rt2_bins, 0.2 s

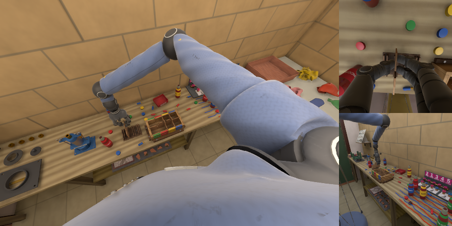R 626 204 914, 0 0 -100, 14 -99 0, 0, tips 0 -11 176, 15 11 178, -15 11 178. Base. Head -15 57. Camera 127 -19 1729, 52 -14 -84, -26 -97 0

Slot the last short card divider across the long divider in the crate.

0 126 117 155 126 130 126 255 128 128 128 128 128 128 128 128 128 128 128 128 128 128
